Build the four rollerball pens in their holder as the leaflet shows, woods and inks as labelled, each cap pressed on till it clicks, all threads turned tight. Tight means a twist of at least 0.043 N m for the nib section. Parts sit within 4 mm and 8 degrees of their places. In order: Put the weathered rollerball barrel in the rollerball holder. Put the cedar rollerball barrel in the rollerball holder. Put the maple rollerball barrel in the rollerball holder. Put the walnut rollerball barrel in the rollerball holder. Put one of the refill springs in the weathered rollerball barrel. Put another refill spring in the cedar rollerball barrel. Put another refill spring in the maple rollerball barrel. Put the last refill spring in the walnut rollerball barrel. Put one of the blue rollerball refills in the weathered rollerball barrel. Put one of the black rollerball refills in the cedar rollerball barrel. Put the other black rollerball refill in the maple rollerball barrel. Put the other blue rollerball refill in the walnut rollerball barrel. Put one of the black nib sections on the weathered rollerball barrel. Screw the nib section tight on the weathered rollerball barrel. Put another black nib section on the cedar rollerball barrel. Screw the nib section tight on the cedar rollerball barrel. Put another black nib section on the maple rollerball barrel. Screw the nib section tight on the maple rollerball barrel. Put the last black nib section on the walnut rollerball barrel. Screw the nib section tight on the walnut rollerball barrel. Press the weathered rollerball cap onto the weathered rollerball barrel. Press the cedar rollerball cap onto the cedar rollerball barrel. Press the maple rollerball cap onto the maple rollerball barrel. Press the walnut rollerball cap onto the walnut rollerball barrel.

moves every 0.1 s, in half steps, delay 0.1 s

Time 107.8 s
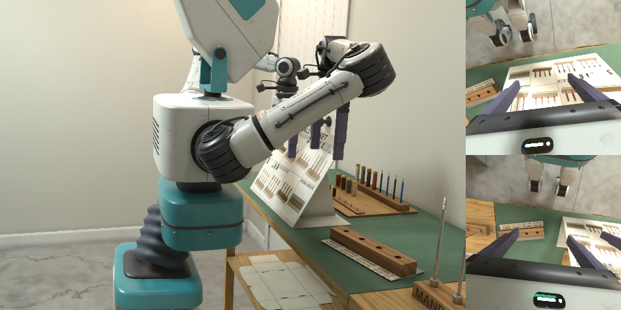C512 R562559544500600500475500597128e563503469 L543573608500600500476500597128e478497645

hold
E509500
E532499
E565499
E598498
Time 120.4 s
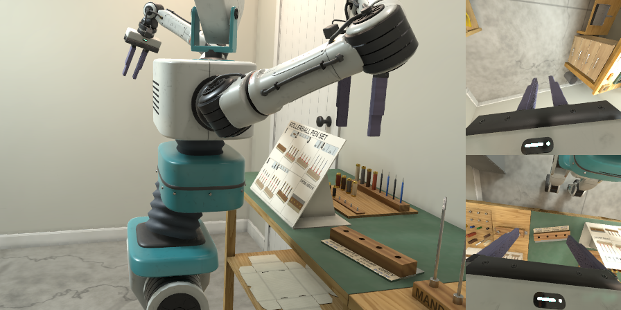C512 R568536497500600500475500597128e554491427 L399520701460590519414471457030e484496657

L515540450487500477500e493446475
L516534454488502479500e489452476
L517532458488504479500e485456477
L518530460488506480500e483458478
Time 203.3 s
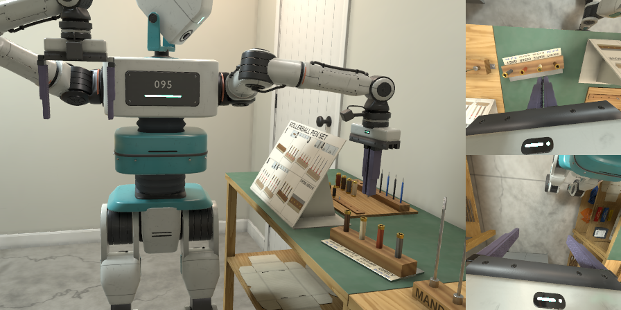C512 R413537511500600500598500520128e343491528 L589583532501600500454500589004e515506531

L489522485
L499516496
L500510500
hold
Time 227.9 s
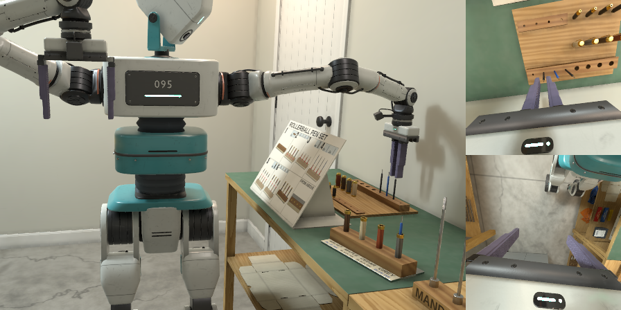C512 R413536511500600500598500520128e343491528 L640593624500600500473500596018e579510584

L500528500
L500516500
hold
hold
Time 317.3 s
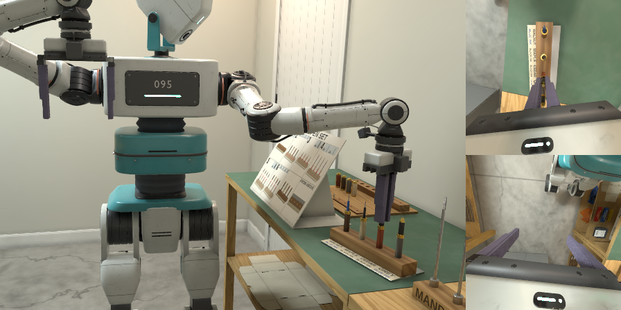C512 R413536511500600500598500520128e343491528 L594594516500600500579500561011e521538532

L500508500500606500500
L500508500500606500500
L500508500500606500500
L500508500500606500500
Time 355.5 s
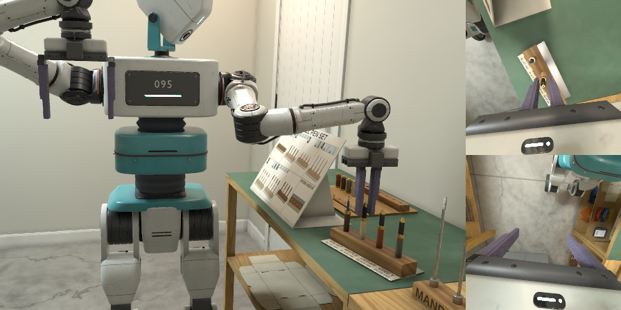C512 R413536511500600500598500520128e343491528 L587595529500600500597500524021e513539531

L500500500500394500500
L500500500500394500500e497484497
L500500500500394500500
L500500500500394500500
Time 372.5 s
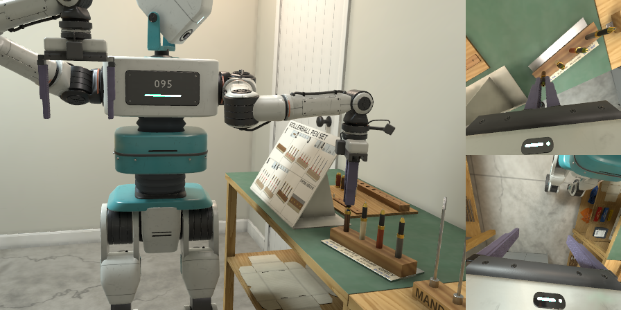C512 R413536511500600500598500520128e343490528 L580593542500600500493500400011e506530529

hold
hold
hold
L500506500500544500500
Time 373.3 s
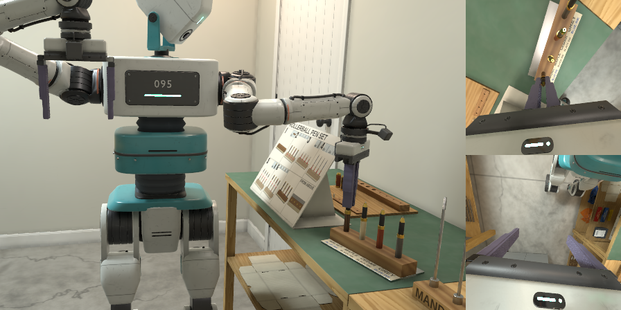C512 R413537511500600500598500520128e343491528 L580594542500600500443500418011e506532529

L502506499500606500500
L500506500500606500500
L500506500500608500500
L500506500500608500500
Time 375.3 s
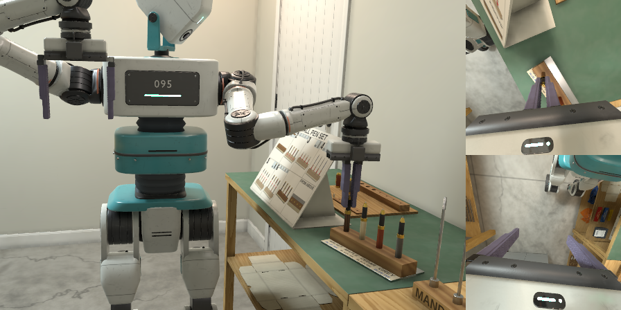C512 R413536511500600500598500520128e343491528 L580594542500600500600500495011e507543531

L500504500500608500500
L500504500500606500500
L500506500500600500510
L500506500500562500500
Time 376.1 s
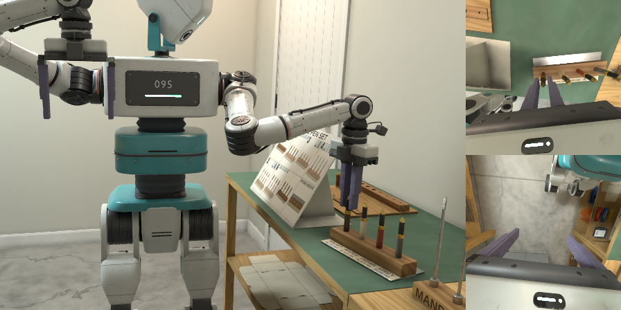C512 R413536511500600500598500520128e343491528 L580595542500600500552500414021e508547532

L500498500500414500500
L500498500500396500500e497474492
L500498500500394500500
L500498500500394500500
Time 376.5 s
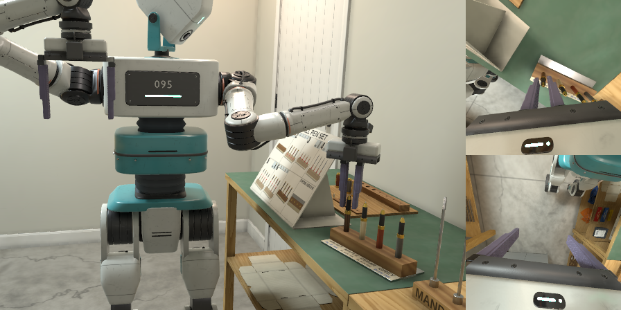C512 R413536511500600500598500520128e343491528 L580595542500600500592500461021e507544531

L500498500500394500500
L500498500500394500500
L500498500500392500500
L500498500500392500500
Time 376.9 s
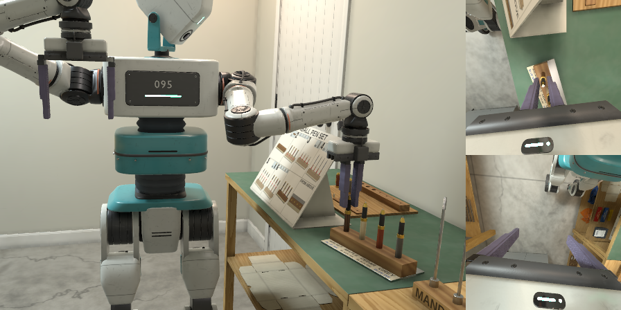C512 R413536511500600500598500520128e343491528 L580594542500600500591500541021e507540531

L500500500500394500500
L500500500500394500500e499480496
L500500500500394500500
L500500500500394500500
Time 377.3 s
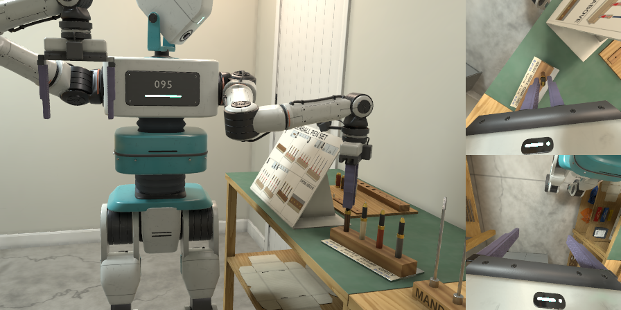C512 R413536511500600500598500520128e343491528 L580594542500600500533500594021e507537530

L500500500500394500500
L500500500500394500500
L500500500500394500500
L500500500500394500500
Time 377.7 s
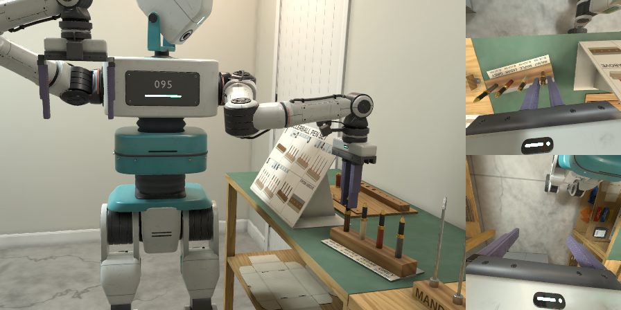C512 R413536511500600500598500520128e343491528 L580594542500600500454500589021e506535530

L500500500500392500500
L500500500500392500500e499486498
L500500500499394498500
L500500500499394498500
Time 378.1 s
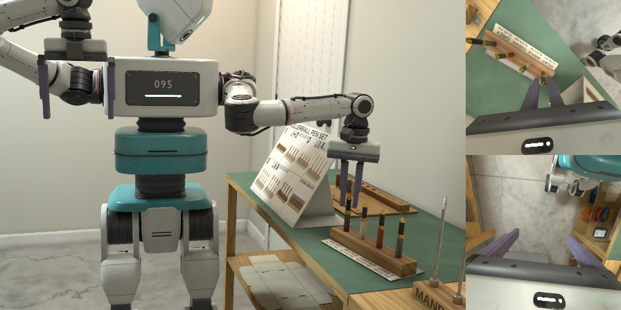C512 R413536511500600500598500520128e343491528 L580594542500600500407499537021e506533529

L500500500500394500500
L500500500500394500500
L500500500500394500500
L500500500500394500500
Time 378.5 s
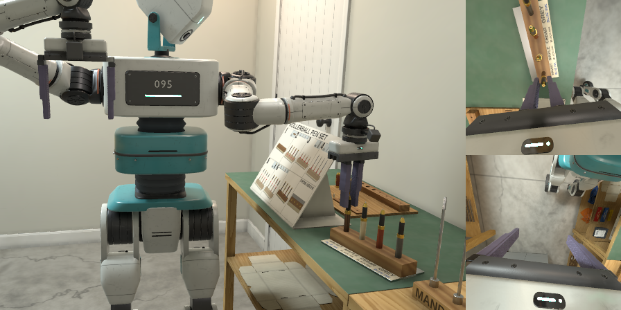C512 R413536511500600500598500520128e343491528 L580594542500600500414500449021e506532529

L500500500500392500500e497490499
L500500500499392498500
L500500500499402498500
L500500500500440500500
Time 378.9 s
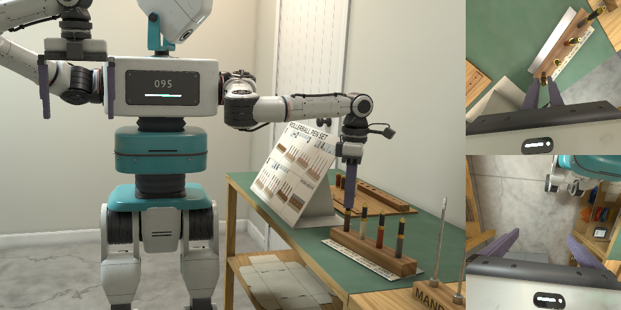C512 R413536511500600500598500520128e343490528 L580594542500600500477500403021e506530529

L500500500500478500500
hold
L500500500500500500479
hold
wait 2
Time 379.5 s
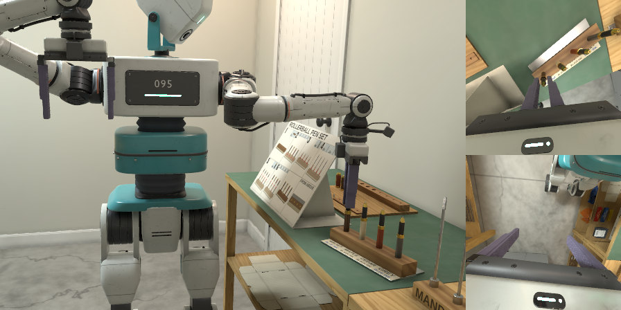C512 R413536511500600500598500520128e343490528 L580594542500600500496500400021e506530529

hold
hold
hold
hold
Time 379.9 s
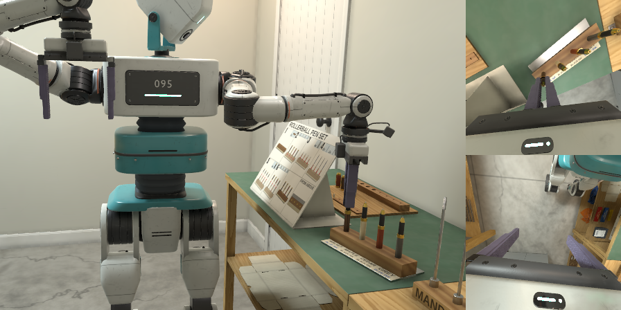C512 R413536511500600500598500520128e343490528 L580594542500600500496500400011e506530529

L500504500500516500500
L500506500500536500500
L500506500500566500500
L500506500500592500500e500502500
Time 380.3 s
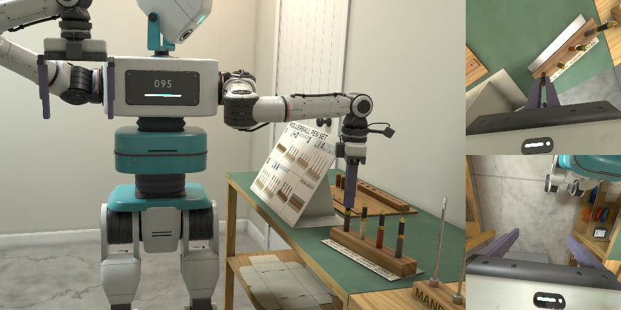C512 R413536511500600500598500520128e343490528 L580594542500600500483500402011e506530529

L500506500500602500500
L500506500500604500500
L500506500500606500500
L500506500502606499500
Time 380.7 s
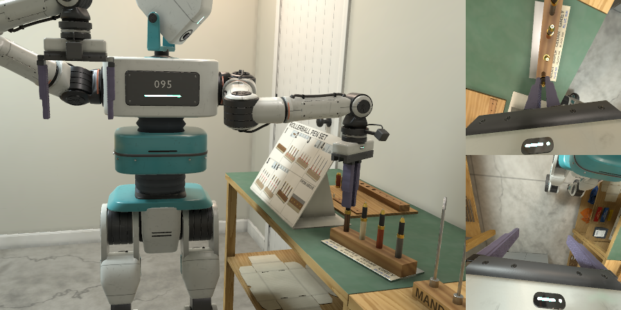C512 R413537511500600500598500520128e343491528 L580594542500600500428500431011e506531529

L500506500502606499500
L500506500501604502500e504504501
L501506502501604502500
L501506502500606500500
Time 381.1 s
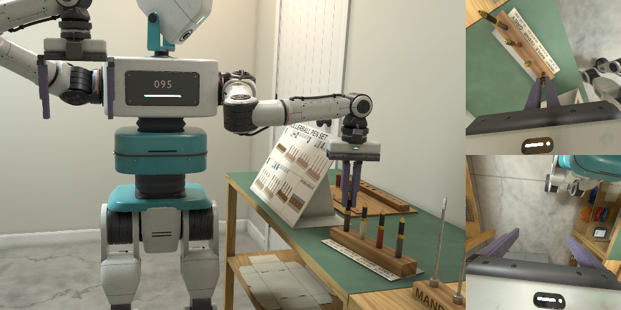C512 R413536511500600500598500520128e343491528 L580594542500600500400500503011e506533529

L501506502502606499500
L500506500502606499500
L500506500500606500500
L501506502500604500500
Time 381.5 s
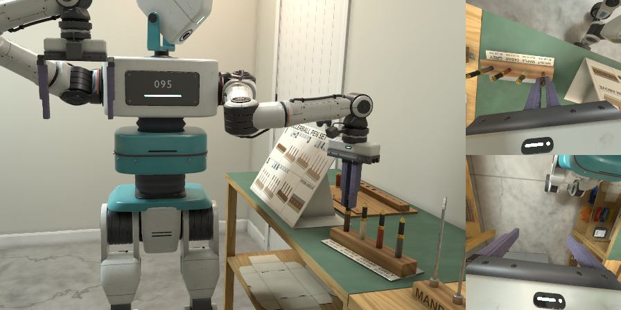C512 R413537511500600500598500520128e343491528 L580594542500600500432500574011e506535530

L503506501500604500500e503508501
L502506499502606499500
L500506500502606499500
L500506500500606500500
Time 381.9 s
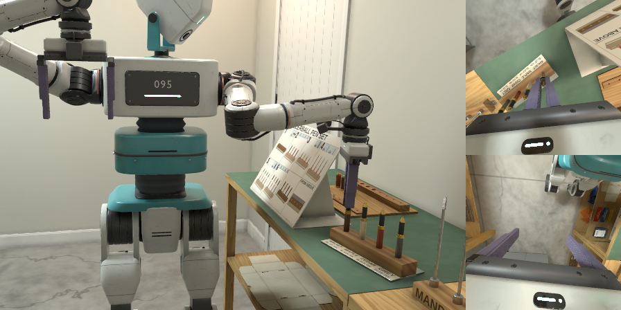C512 R413537511500600500598500520128e343491528 L580594542499600499505501600011e507537530

L500506500500606500500
L500506500500606500500
L500506500500604500500e499512503
L500506500500604500500
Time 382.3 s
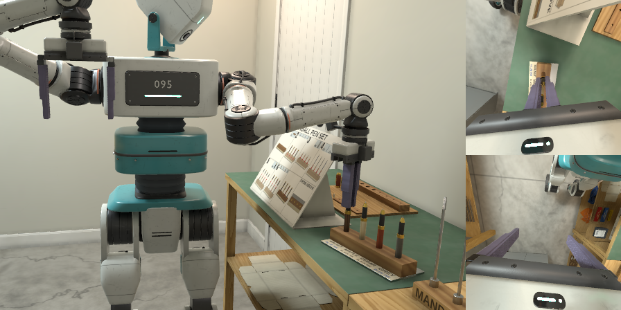C512 R413536511500600500598500520128e343491528 L580594542500600500581500558011e507540531

L500506500500606500500
L500506500500606500500
L500506500500606500500
L500506500500606500500e499516504
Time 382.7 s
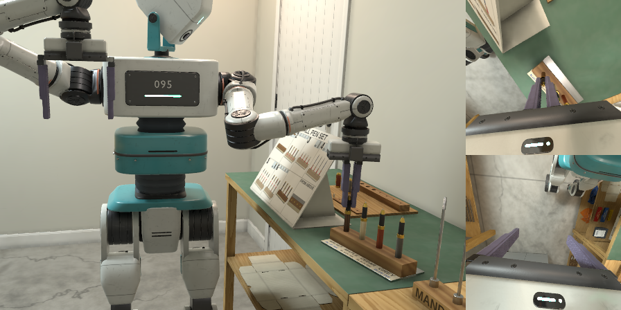C512 R413536511500600500598500520128e343491528 L580594542500600500600500493011e508543531

L500506500500606500500
L500506500500598500510
L500506500500560500500
L500506500500522500500
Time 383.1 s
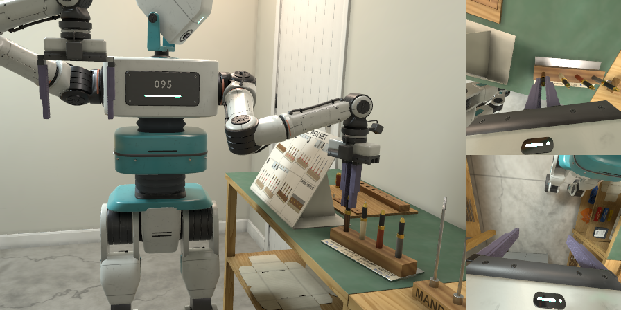C512 R413536511500600500598500520128e343491528 L580594542500600500559500419011e508547532

hold
hold
hold
L500500500500492500500
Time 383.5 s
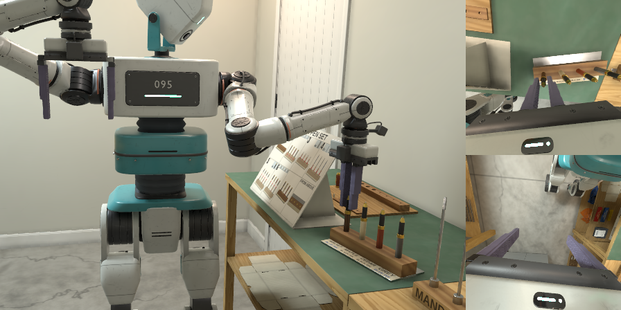C512 R413537511500600500598500520128e343491528 L580595542500600500551500414021e508548533

L500500500500454500500
L502498499500416500500
L500498500500398500500
L500498500500394500500e496476493
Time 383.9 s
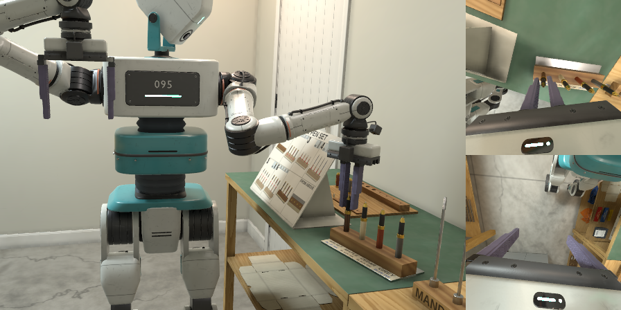C512 R413536511500600500598500520128e343491528 L580595542500600500576500435021e508546532

L500498500500392500500
L500498500500394500500
L500498500500394500500
L500498500500394500500
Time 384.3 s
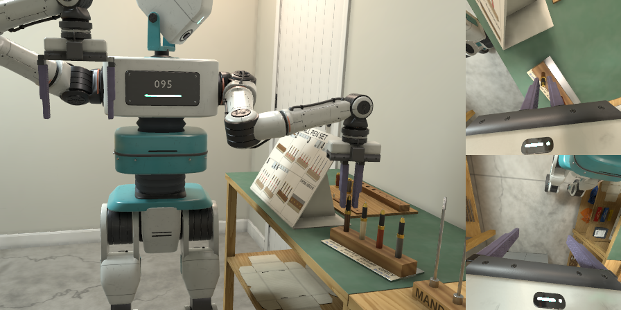C512 R413536511500600500598500520128e343491528 L580595542500600500600500501021e507542531

L500498500500394500500
L500500500500392500500
L500500500500392500500e499482496
L500500500500394500500
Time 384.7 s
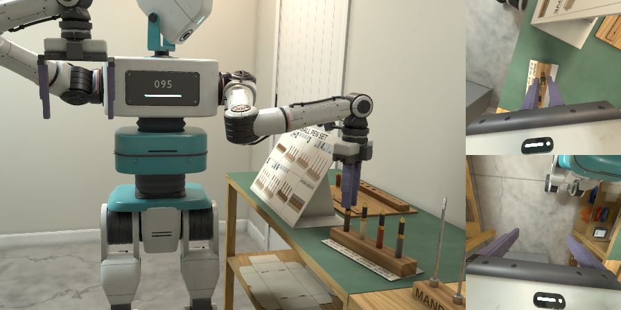C512 R413536511500600500598500520128e343491528 L580594542500600500568500573021e507539530

L499500498500394500500
L500500500500394500500
L500500500500394500500
L500500500500394500500
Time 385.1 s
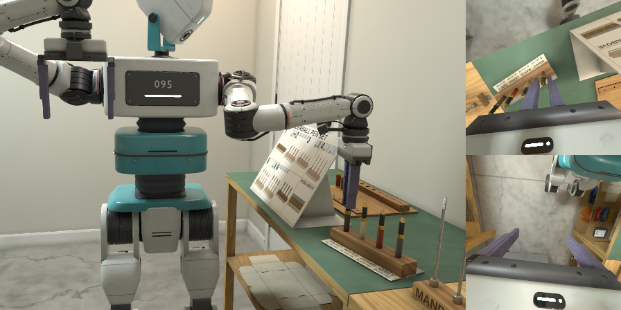C512 R413536511500600500598500520128e343491528 L580594542500600500483500599021e506537530

L500500500500394500500
L500500500500394500500e501482497
L500500500500394500500
L500500500499394498500
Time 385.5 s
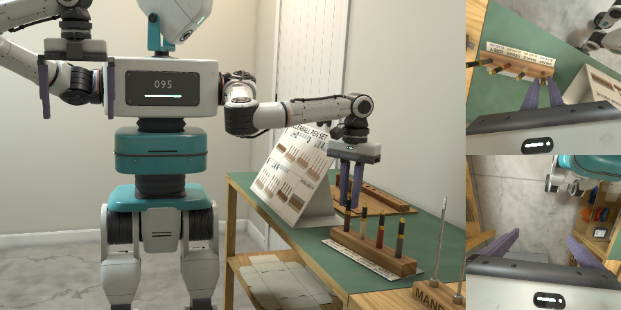C512 R413536511500600500598500520128e343491528 L580594542500600500417500556021e506534529

L500500500499392498500
L500500500500392500500
L500500500500394500500
L500500500500394500500
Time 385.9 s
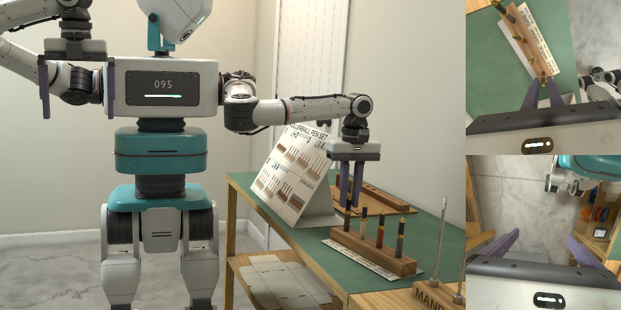C512 R413536511500600500598500520128e343491528 L580594542500600500403500477021e506532529

L500500500500394500500
L500500500500394500500e497490499
L500500500499394498500
L500500500499400498500
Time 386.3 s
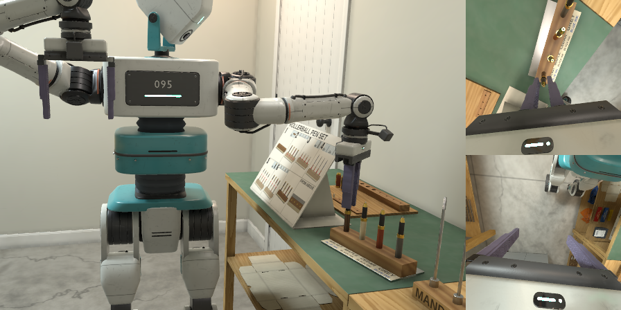C512 R413536511500600500598500520128e343491528 L580594542500600500449500414021e506531529

L500500500500438500500
hold
L500500500500498500500
L500500500500500500479
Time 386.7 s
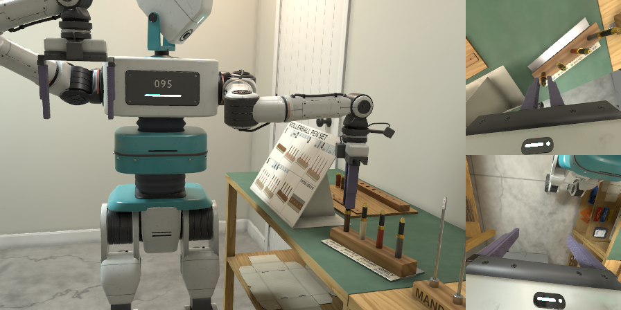C512 R413537511500600500598500520128e343491528 L580594542500600500495500400021e506530529

hold
hold
hold
hold
hold
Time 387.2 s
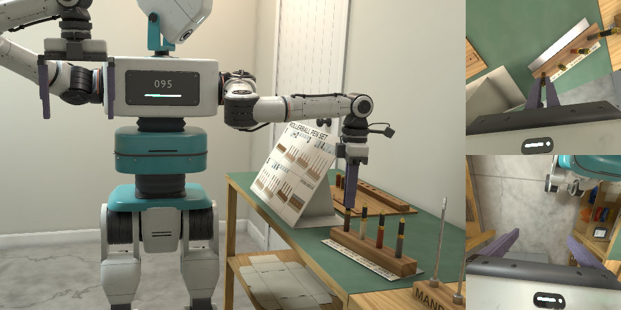C512 R413536511500600500598500520128e343491528 L580594542500600500495500400011e506530529

hold
hold
L500504500500516500500
L500506500500536500500
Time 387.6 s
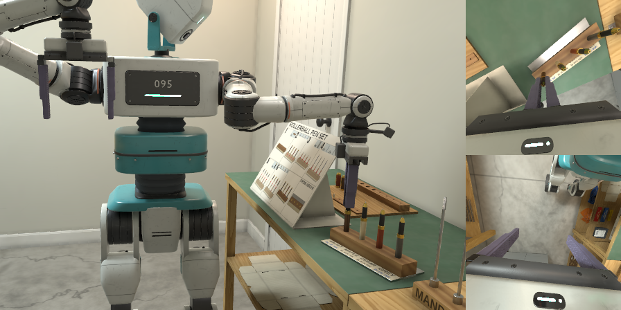C512 R413536511500600500598500520128e343491528 L580594542500600500495500400011e506530529

L500506500500564500500
L500506500500590500500e500502500
L500506500500602500500
L500506500500606500500
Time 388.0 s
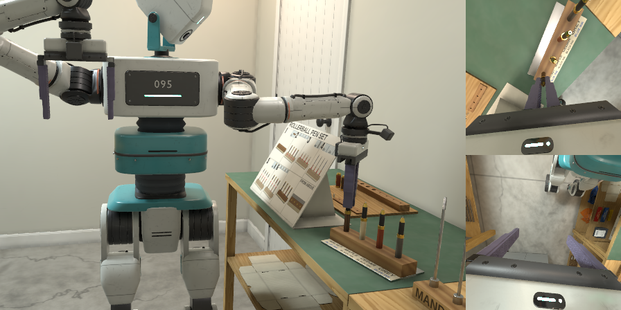C512 R413537511500600500598500520128e343491528 L580594542500600500451500413011e506531529

L500506500500606500500
L500506500500604500500
L500506500500604500500
L501506502502606499500
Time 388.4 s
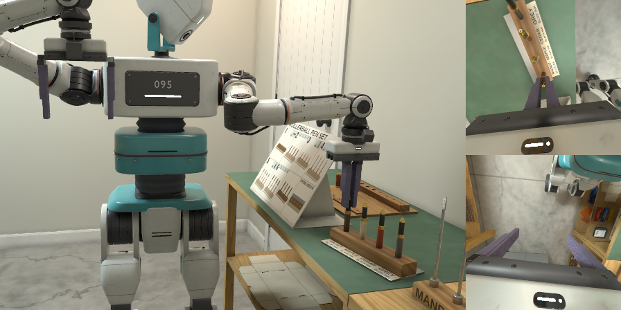C512 R413536511500600500598500520128e343491528 L580594542500600500401500483011e506533529

L501506502502606499500e501510502
L501506502500604500500
L501506502500604500500
L500506500502606499500
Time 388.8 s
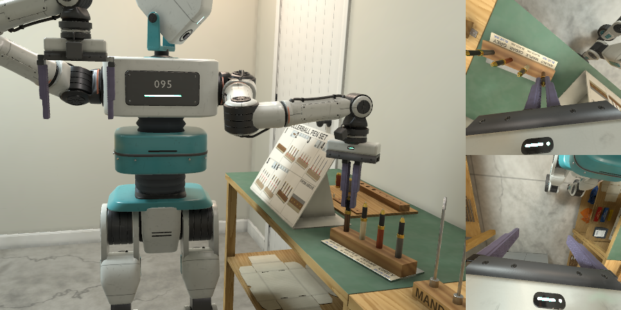C512 R413536511500600500598500520128e343491528 L580594542500600499419501559011e506534530

L500506500502606499500e501510502
L503506501502606499500
L503506501500604500500
L500506500500604500500
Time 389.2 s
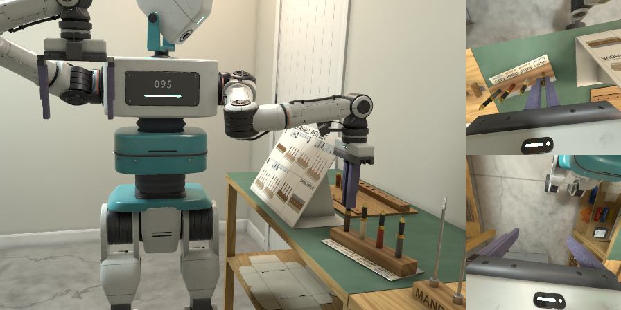C512 R413537511500600500598500520128e343491528 L580594542500600500476500597011e506537530

L500506500502606499500
L500506500502606499500
L500506500500606500500e501510502
L500506500500606500500
